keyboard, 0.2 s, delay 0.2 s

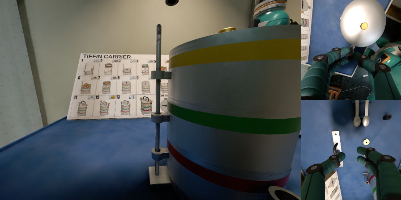R 316 -24 331, 0 100 0, 8 0 -100, 24, tips 0 -21 145, 12 20 147, -12 20 147. L 28 -130 160, 0 100 0, 38 0 -93, 5, tips 0 12 145, 12 -10 146, -12 -10 147. Base. Head 16 11. Camera 152, 0 18 98, 100 0 0

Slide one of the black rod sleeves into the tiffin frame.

L> a9 f15 s9 x5
